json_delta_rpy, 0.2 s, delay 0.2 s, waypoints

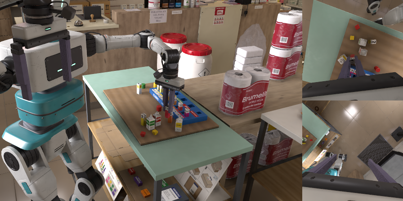R 410 -332 457, 0 0 -100, 0 -100 0, 128. L 474 293 114, 0 -1 -100, -99 14 0, 17. Base. Camera 986 -835 788, -42 79 -45, 87 49 3

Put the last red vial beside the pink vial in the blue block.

{"right": {"position": {"x": 0.0, "y": 0.7, "z": -0.1}}, "left": {"position": {"x": 10.4, "y": 50.4, "z": 24.0}, "rotation": {"roll": 0.0, "pitch": 0.0, "yaw": 23.5}, "grip": 0.08}, "base": {"forward": -0.7, "left": 0.1, "turn_left": 0.0}}
